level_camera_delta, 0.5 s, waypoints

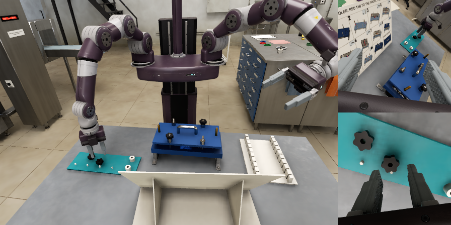R -339 577 625, 1 100 0, 94 -1 35, 39. L 327 278 541, -89 40 -21, -34 -29 90, 94. Base. Camera 651, -2 52 85, 100 4 0

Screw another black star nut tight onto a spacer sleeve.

R492549499499509502500 L501500500500500500500
